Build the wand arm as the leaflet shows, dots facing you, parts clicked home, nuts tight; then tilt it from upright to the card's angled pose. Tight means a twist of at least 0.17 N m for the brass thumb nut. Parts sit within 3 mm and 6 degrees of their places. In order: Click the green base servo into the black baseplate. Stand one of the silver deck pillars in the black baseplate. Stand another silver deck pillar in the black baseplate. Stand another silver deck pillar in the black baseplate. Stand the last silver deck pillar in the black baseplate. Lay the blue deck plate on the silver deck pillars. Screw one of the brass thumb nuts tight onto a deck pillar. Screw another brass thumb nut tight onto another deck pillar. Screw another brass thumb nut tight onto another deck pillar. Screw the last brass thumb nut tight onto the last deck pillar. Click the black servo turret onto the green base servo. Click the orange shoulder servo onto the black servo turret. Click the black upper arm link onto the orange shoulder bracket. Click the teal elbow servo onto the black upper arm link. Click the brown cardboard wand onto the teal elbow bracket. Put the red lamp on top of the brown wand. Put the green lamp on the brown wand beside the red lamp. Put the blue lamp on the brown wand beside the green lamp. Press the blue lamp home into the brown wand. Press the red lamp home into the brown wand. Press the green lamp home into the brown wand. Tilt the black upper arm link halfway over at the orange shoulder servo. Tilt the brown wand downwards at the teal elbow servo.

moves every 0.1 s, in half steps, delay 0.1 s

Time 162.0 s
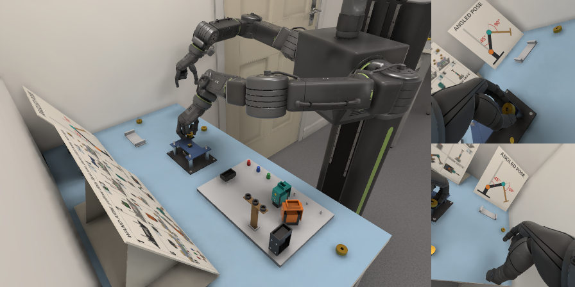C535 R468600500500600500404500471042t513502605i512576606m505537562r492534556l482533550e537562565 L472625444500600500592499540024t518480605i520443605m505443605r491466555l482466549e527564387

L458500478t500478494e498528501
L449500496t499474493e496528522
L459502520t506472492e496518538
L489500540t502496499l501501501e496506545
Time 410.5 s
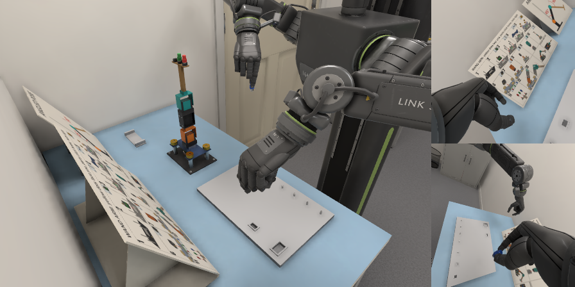C535 R520562411500600500495500400000t513530604i513548606m506537556r491534550l482533545e507514508 L516585337500600500596500529014t513479605i513442605m506464562r492466556l482467550e610545320

R436378536500516500500
R424388541500516500500
R412400546500516500500e512490522
R402418554500516500500e509494521
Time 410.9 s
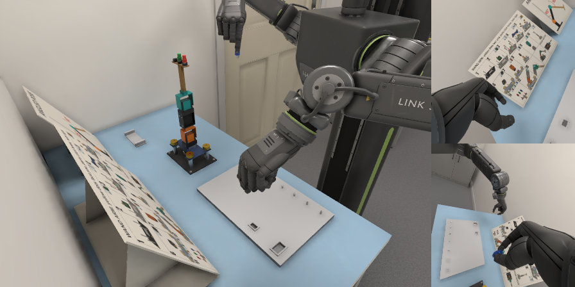C535 R510542416500600500486500401000t513530604i513548606m506537556r491534550l482533545e510511513 L516585337500600500596500529014t513479605i513442605m506464562r492466556l482467550e610545320

R390436559500516500500e505502520
R383464563500516500500e497514520
R378490564500516500500e491524518
R378522564499516502500e486532521
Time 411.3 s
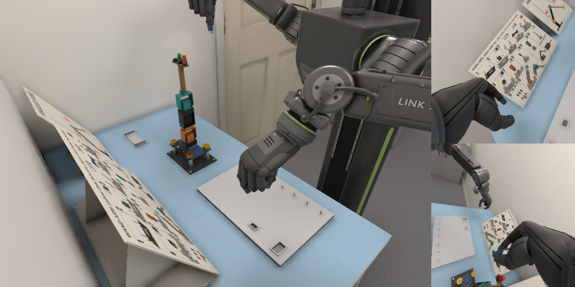C535 R493530424501600499477500403000t513530604i513548606m506537556r491534550l482533545e511511516 L516585337500600500596500529014t513479605i513442605m506464562r492466556l482467550e610545320

R386550559499518502500
R407568551501516502500
R436574536501514502500
R465564521501510502500
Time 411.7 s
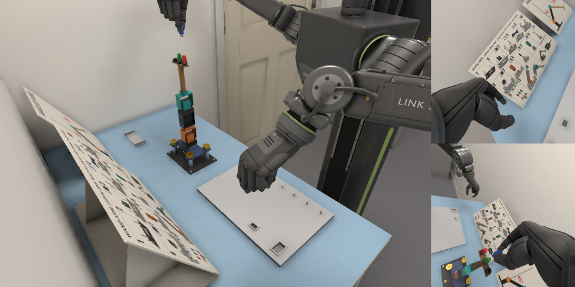C535 R475536434501600499469499405000t513530604i513548606m506537556r491534550l482533545e509517520 L516585337500600500596500529014t513479605i513442605m506464562r492466556l482467550e610545320

R487550511t499506498m500501499r500501499l500501499
R496534505500504500500
R501524502500502500500
R500516500
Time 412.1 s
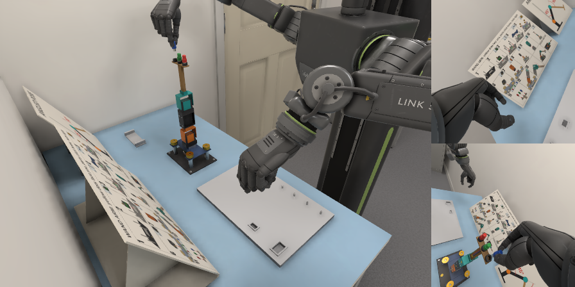C535 R470545436501600500465500406000t512530604i513548606m506537555r492535549l482534544e508521523 L516585337500600500596500529014t513479605i513442605m506464562r492466556l482467550e610545320

hold
hold
Rt502506498
hold
